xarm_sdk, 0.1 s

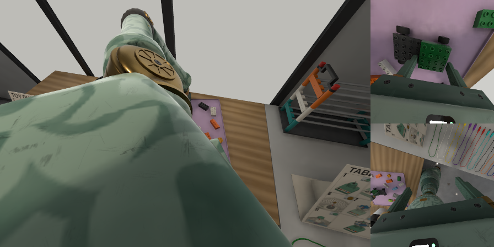R 391 -130 521, 0 0 -100, 0 -100 0, 110. L 206 596 58, 0 0 -100, 28 96 0, 72. Base. Head 73 55. Camera 61 69 686, 17 55 -82, 96 -29 0
right.set_servo_cartesian([390.9, -130.0, 521.2, 179.9, 0.3, 0.0])
right.set_gripper_position(850)
left.set_servo_cartesian([206.2, 596.0, 58.0, -179.9, 0.0, 163.5])
left.set_gripper_position(560)
base.move(0.0, 0.0, 0.0)
head.move(73.2, 55.1)

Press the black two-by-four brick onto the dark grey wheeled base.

right.set_servo_cartesian([390.7, -130.2, 521.2, 179.9, 0.3, 0.0])
left.set_servo_cartesian([207.4, 595.9, 72.6, -179.9, -0.1, 164.0])
left.set_gripper_position(598)
